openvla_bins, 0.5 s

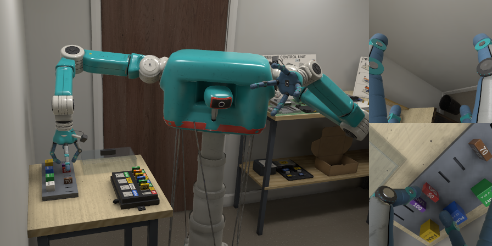R -437 138 1483, -5 94 33, -94 7 -32, 37, tips 0 -25 123, 96 0 108, 0 26 123, -96 0 108. L 266 -97 1188, -68 31 -67, -73 -21 65, 126, tips 0 73 123, 73 0 123, 0 -73 123, -73 0 123. Base. Camera 705, 5 -94 -33

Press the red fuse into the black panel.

127 146 134 128 128 128 42 128 136 128 128 128 128 128 119 128 128 128 128 128 128 128 128 128 128 255 128 128 128 128 128 128 128 128 128 128 128 128 128 128 128
